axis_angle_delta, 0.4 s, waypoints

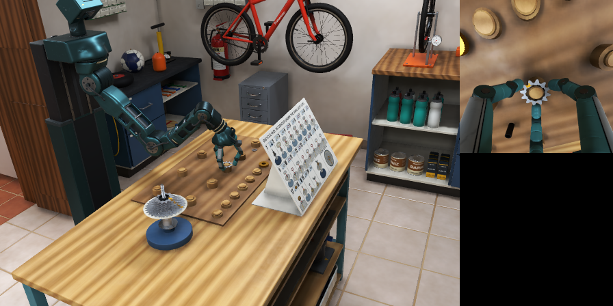R 557 180 41, 0 0 -100, -73 -68 0, 50, tips 0 -34 153, 28 16 152, -29 17 153. Base. Camera 1486 -1037 849, -53 72 -45, 82 57 -7

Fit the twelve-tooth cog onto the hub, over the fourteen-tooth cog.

position: 0.0 0.0 0.0; rotation: 0.61 -0.08 -0.79 0.6; gripper: 3.3; thumb: 0.0 0.3 -0.1; index: -0.5 -0.3 -0.2; middle: 0.4 -0.3 -0.1
